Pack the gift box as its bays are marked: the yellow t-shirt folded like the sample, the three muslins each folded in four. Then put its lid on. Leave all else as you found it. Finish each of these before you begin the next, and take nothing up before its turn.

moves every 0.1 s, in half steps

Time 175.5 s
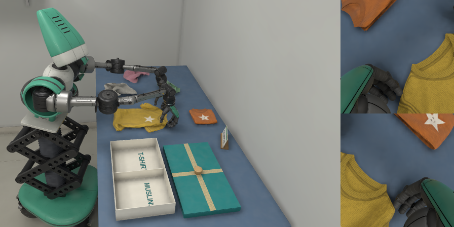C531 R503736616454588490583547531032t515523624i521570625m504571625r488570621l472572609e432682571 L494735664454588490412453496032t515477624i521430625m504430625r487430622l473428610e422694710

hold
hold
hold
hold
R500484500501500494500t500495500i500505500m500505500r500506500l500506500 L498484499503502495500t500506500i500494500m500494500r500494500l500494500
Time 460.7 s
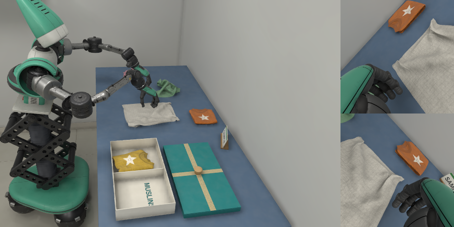C531 R477713622494600496590507542038t515520624i521573625m504573625r488573622l473575610e407675546 L464712681493600501400493498037t515480624i521427626m504427626r488426622l473424609e381672737

R537570511505518491500 L538568497499476488500e512526477
R535568512503518490500 L535568498500478491500e513524475
R524558510 L524558497499486493500e512522477
R514550508 L514550496
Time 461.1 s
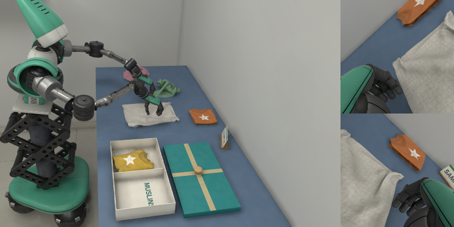C531 R485728625499600500595501531038t515520624i521573625m504573625r488573622l473575610e408681551 L472728681499600500402499482037t515480624i521427626m504427626r488426622l473424609e383677732

R508542506501502498500 L509542496
R506544506 L506546497
R506544506 L508544498
R506542506 L508542498
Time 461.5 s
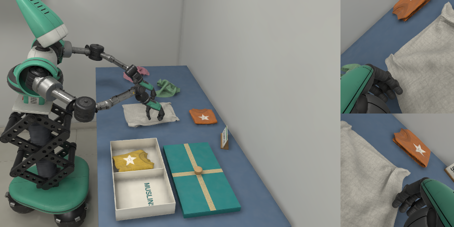C531 R487737626500600500595500530038t515520624i521573625m504573625r488573622l473575610e409684553 L474737680500600499402500482037t515480624i521427626m504427626r488426622l473424609e384681730

R503528504 L504526500
hold
hold
hold
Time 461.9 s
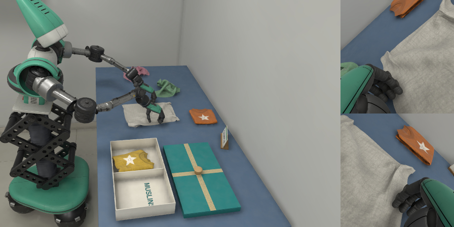C531 R487741627500600500595500530038t515520624i521573625m504573625r488573622l473575610e409686554 L475740680500600499402500482037t515480624i521427626m504427626r488426622l473424609e384683729

hold
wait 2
R502500501 L502500501
hold
hold
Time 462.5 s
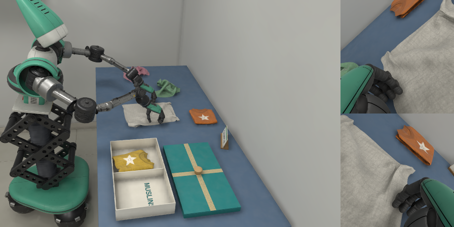C531 R488741627500600500595500530038t515520624i521573625m504573625r488573622l473575610e409686554 L475740680500600499402500482037t515480624i521427626m504427626r488426622l473424609e384683729

R500500500
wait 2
R498500499 L500500500
R498504499 L500504500
R500506500 L500506500
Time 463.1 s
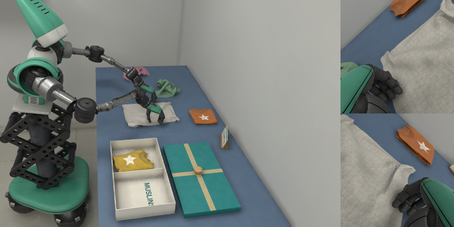C531 R487742627500600500595500530038t515520624i521573625m504573625r488573622l473575610e409686554 L475741680500600499402500482037t515480624i521427626m504427626r488426622l473424609e384683729

R500508500 L498506499
R500506500 L498508499
R500508500
hold
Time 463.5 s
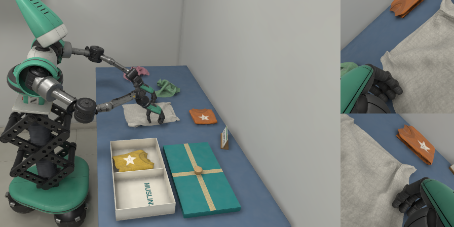C531 R488742627500600500595500530038t515520624i521573625m504573625r488573622l473575610e409686555 L475741680501600500402501482037t515480624i521427625m504427625r488426622l473424609e384683728

Lm501500500
Lt499500500i499500500
hold
Rm501500500 Lm500499500
Rt500503500i500497500m501497500r500497500l500499499 Lt500498500i500503500m500502500r500503500l500503500
Rt500505500i500495500m500495500r500495500l500497500 Lt500496500i500505500m500505500r500505500l500505500
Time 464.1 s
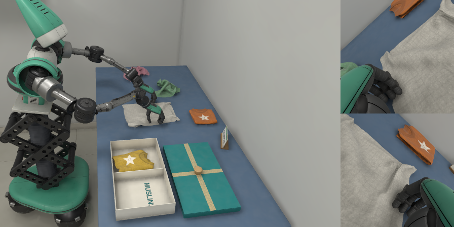C531 R488742627500600500595500530036t515521624i521572625m504572625r488572622l473575609e409686555 L475741680501600499402501482036t515479624i521428625m504428625r488428622l473426609e384684728

Ri500495500m500495500r500495500l500496500 Lt500496500l500505500
Rt500505500i500495500m500495500r500495500l500495500 Lt500496500i500505500m500505500r500505500l500505500
Rt500505500i500495500m500495500r500495500l500496500 L499508502t500496500i500505500m500504500r500505500l500505500
R501510498i500495500m500495500r500495500l500495500 Li500505500m500504500r500505500l500505500
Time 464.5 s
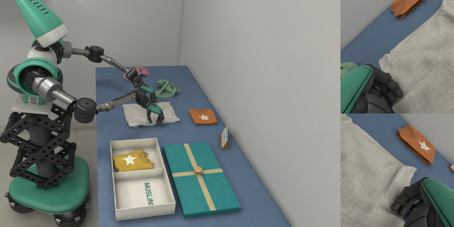C531 R487742627500600500595500530026t515525624i521566626m504565625r488565622l472569609e409686555 L475741680501600499402501482025t515474624i521434625m504434625r488434622l473432609e384684728

Rt500505500i500494500m500495500r500495500l500495500 Lt500496500i500505500m500504500r500505500l500505500
R501508498t500505500i500494500m500495500r500495500l500495500 L500510500t500496500i500505500m500504500r500505500l500505500
Rt500505500i500494500m500495500r500494500l500494500 Lt500496500i500505500m500505500r500505500l500505500
Rt501505500i500494500m500495500r500494500l500494500 Lt500495500i500505500m499504500r500505500l500505500
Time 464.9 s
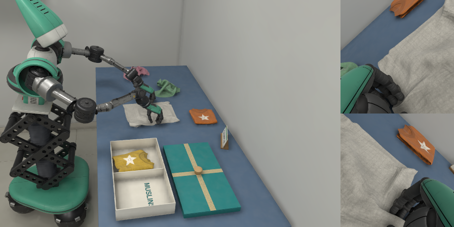C531 R487742627500600500595500530015t514529625i521559626m504559625r488559622l472562609e409687555 L475741680501600499402501482016t515471624i520440625m504440625r488440622l472438609e384684728

Rt501506500i500494500m500495500r500494500l500494500 Lt500495500i501505500m499504500r500505500l500505500
R501510498t500506500i500494500m500495500r500494500l500494500 L501508503t500495500i501505500m500504500r500505500l500505500
Rt500506500i500493500m500495500r500494500l500494500 Lt501494500i500505500m500505500r500505500l500505500
Rt500507500i500493499m500494500r500494500l500494500 Lt501494500i500505500m500505500r500505500l500505500
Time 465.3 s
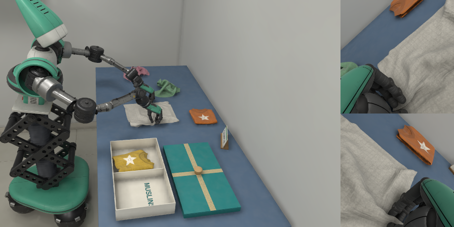C531 R487742627500600500595499530005t514533625i521553626m504554626r488551622l472555610e409687555 L475741680500600499402500482006t515467625i521446626m504445625r488446622l472445609e384684728

Rt500508499i500492498m500494499r500495500l500494500 Lt500494500i500505500m500505500r500505500l500505500
R501510498t501503499m500494499l501495500 Lt500493499i500506499m500505500r500505500l500505500
Rt502513496i499493497m500497498 Lt500492499i500506498m500505500r500505500l500504500
Rt504529489i498485494m500493496 Lm500506499
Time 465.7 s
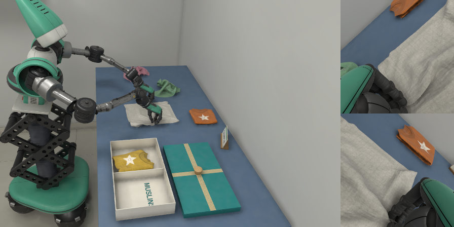C531 R488742627500600500595500530002t514534625i522550626m504550626r488547622l472550610e409687555 L475741680501600499402500482000t515465625i521450626m504449626r488451622l472450609e384684728

Rt506542479i497478489m501490494 Lt502482494i499509497m501504498
R499508497t507545475i495476488m501487493 Lt504467485i498516493m501508495
Ri494478489 L500508500t506457475i497523488m501511493
Ri496477488 Li497523488
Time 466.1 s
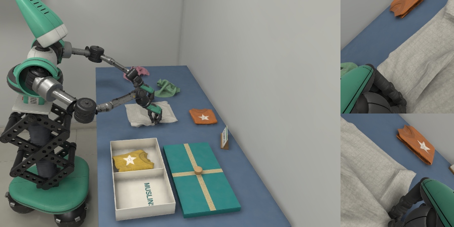C531 R487742627501600500595499530000t513537625i521549625m509552626r488547622l473549610e409687555 L475741680500600499402500482000t514459624i520451625m503452624r488453622l472451609e384684728

R501510498 L499508502
Rm496487493 Lt507463478
hold
L502508501
Lt508470481i497521488m503510495
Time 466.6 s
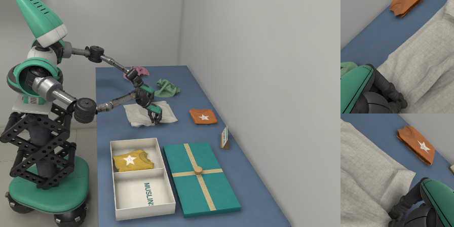C531 R487742627501600500595499530000t513537625i521550625m508552626r488547622l473549610e409687555 L475741680501600499402501482000t513450621i521454624m502453624r488453622l472451609e384684728

L500508500
hold
Lm503510495
hold
L500510500
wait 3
L500508500
hold
hold
L500498500
L500492500
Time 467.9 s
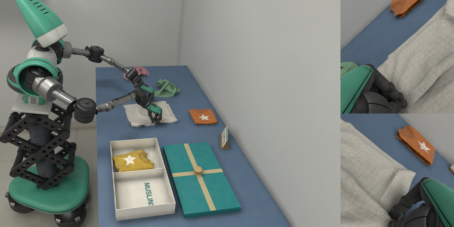C531 R487742627501600500595499530000t513537625i521550625m508552626r488547622l473549610e409687555 L475741680500600499402500482000t513449621i521454624m502453624r488454622l472451609e384684728

L502486501502500501500
L503482499
L501478498
L501480498501500503500
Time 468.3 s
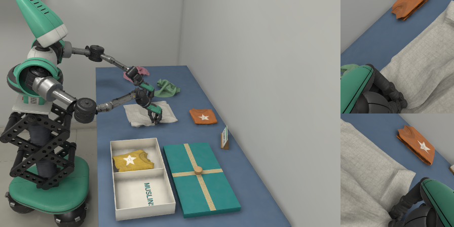C531 R488742627501600500595499530000t513537625i521550625m508552626r488547622l473549610e409687555 L475737680500600500402500482000t513449620i521453624m502453624r488454622l472451609e384682729

hold
hold
L500500500t503502501i499501499m502499499r500496500l501496500
Lm502499500
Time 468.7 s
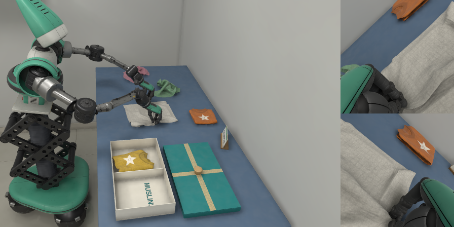C531 R488742627501600500595499530000t513537625i521550625m508552626r488547622l473549610e409687555 L475736680499600501402499482000t513449621i521452625m502453625r488453622l472450609e384682728

L502500501t503497499i499504498m502500499r500496500
Lt504480488i498515493m501506496l500499500
Lt503485491i499513495m500505497
L496496498t502497496i501503499m500497500r499493501l498494501
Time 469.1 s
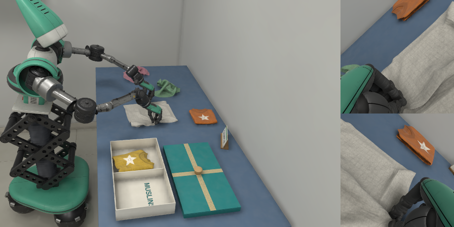C531 R488742627501600500595499530000t513537625i521550625m508552626r488547622l473549610e409687555 L475736680499600501402499482000t514448620i523451625m503451625r488449622l473447609e384682728

L493490501t500520502i502485502m499484502r499485501l498483501
R499508497 L490486502t499534503i502471503m500473502r499476501l499479501
L490486502t498536503i501474502m499478502r501483499l501481499
L490486502498500499500t500523502i500483500m501485500
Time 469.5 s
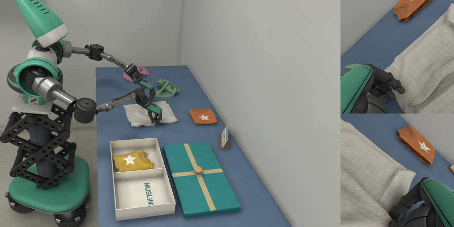C531 R488742627501600500595499530000t513537625i521550625m508552626r488547622l473549610e409687555 L473733680499600501402499482039t513480622i525425628m502427626r487427622l472425610e384681730

L490486502t500509501i498494499r501494499l501494499
L490486502t501502501i498498499r500496500
L490486502i498500499m501499499
L490486502t501499500i499501499
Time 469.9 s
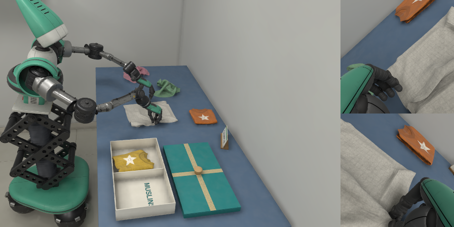C531 R488742627501600500595499530000t513537625i521550625m508552626r488547622l473549610e409687555 L471730680500600500402500482048t513485623i522422627m504422626r488423622l472421609e382680733

L488486501
L488486501
L488488501t501499501i499501499
L490488502500498500500
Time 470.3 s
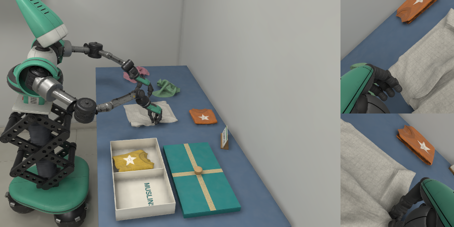C531 R488742627501600500595499530000t513537625i521550625m508552626r488547622l473549610e409687555 L468727681500600500402500482046t514484624i522423626m504422625r488423622l472421609e381679734

L491488500
L496492500
hold
L500500500
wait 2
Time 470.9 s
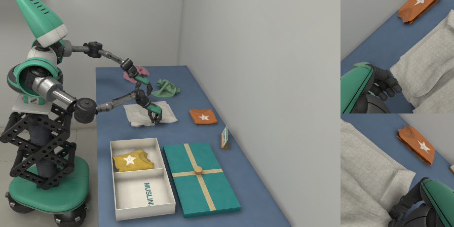C531 R488742627501600500595499530000t513537625i521550625m508552626r488547622l473549610e409687555 L467726681500600500402500481045t515483624i521423625m504422625r488423622l472421609e381679735

L506512497
L512522495e504502493
L514530494
L516528495
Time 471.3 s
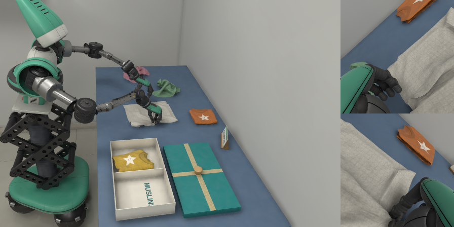C531 R488742627501600500595499530000t513537625i521550625m508552626r488547622l473549610e409687555 L469729680500600500402500481045t515483624i521423625m504422625r488423622l472421609e382679734

L514528496
L514528496501498498500
L511528497
L506528497
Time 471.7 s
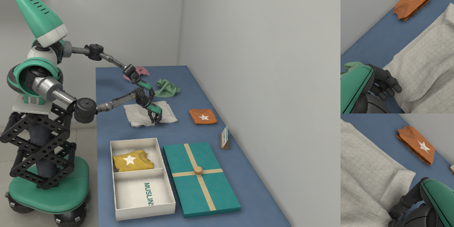C531 R488742627501600500595499530000t513537625i521550625m508552626r488547622l473549610e409687555 L471734679500600500402500480045t515483624i521423625m504422625r488423622l472421609e383682731

L505528498
L504526497
L504516497
hold
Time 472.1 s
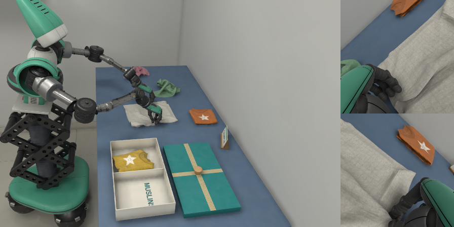C531 R488742627501600500595499530000t513537625i521550625m508552626r488547622l473549610e409687555 L472740679500600500402500480045t515483624i521423625m504422625r488423622l472421609e383684730

hold
hold
L500502500
L500506500
L500508500
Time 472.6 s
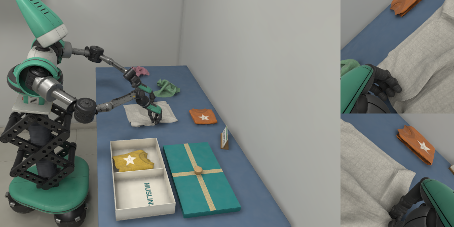C531 R488742627501600500595499530000t513537625i521550625m508552626r488547622l473549610e409687555 L472741679501600500402501480045t515483624i521423625m504422625r488423622l472421609e383684730

L502508501
L502508501
L500510500
hold
hold
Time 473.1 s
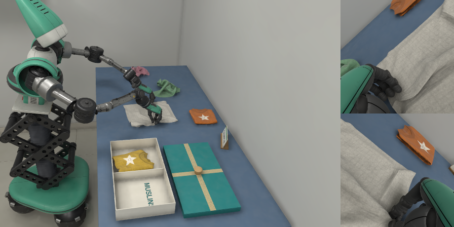C531 R487742627501600500595499530000t513537625i521550625m508552626r488547622l473549610e409687555 L472741679501600500402501480046t515484624i521423625m504423625r488423622l472421609e383684729

Lt501500500
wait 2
L500510500t501495500i500504500m500504500r500505500l500504500
hold
Li500504500m500504500r500505500l500504500
Lt500496500i500504500m500504500r500505500l500505500
